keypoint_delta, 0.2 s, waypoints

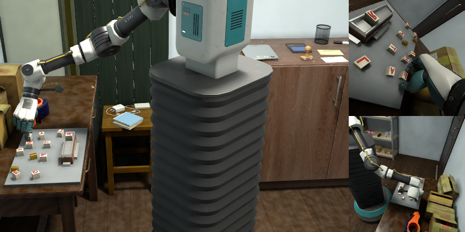R -547 923 1621, -18 98 0, 0 0 -100, 21, tips 15 21 125, 15 71 125, 7 43 74, -10 40 66, -22 39 59. Base. Camera 1712, 1 46 89, 100 -1 0

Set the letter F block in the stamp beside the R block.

R500503500500499496500499505t500500500i500500500m500500500r500500500l500500499 B500500500
